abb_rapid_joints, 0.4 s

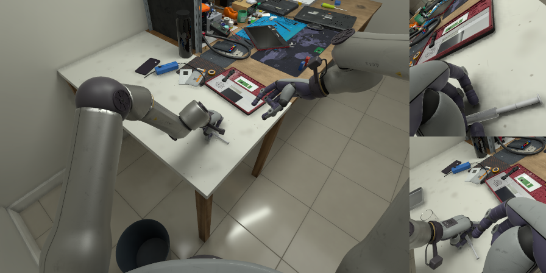R joints 2 24 91 30 48 -8, 510 -172 986, -29 70 -65, 95 13 -29, 33, tips 17 13 137, 26 89 138, 6 36 99, -11 31 88. L joints -14 59 101 -139 16 120, 605 -30 751, 1 1 -100, -91 41 0, 8, tips 17 -30 112, 25 -71 113, 6 -37 98, -11 -30 88. Camera 45 0 1438, 62 0 -78, 0 -100 0
T_ROB_R: MoveAbsJ [2.3,24.4,91.1,29.7,48.3,-7.7], vmax, fine, tool0;
T_ROB_R: g_MoveTo 33.0;
T_ROB_R: Set_thumb [16.7,13.2,136.6];
T_ROB_R: Set_index [25.9,89.1,138.2];
T_ROB_R: Set_middle [5.5,36.3,98.6];
T_ROB_R: Set_ring [-10.9,30.6,88.2];
T_ROB_L: MoveAbsJ [-13.6,58.6,100.8,-139.2,15.5,120.3], vmax, fine, tool0;
T_ROB_L: g_MoveTo 7.6;
T_ROB_L: Set_thumb [17.3,-29.9,112.4];
T_ROB_L: Set_index [25.0,-71.3,113.0];
T_ROB_L: Set_middle [5.5,-36.6,98.5];
T_ROB_L: Set_ring [-10.9,-30.3,88.0];

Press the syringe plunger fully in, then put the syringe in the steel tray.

T_ROB_R: MoveAbsJ [2.3,24.4,91.0,29.7,48.4,-7.7], vmax, fine, tool0;
T_ROB_R: g_MoveTo 33.3;
T_ROB_R: Set_thumb [16.7,13.0,136.5];
T_ROB_R: Set_index [25.8,89.2,138.2];
T_ROB_R: Set_middle [5.5,36.8,98.5];
T_ROB_R: Set_ring [-10.9,30.8,87.4];
T_ROB_L: MoveAbsJ [-13.3,59.1,100.7,-140.0,15.5,121.0], vmax, fine, tool0;
T_ROB_L: g_MoveTo 1.8;
T_ROB_L: Set_thumb [17.2,-35.0,113.2];
T_ROB_L: Set_index [25.0,-68.2,114.8];
T_ROB_L: Set_middle [5.5,-36.6,98.6];
T_ROB_L: Set_ring [-10.9,-30.3,88.2];
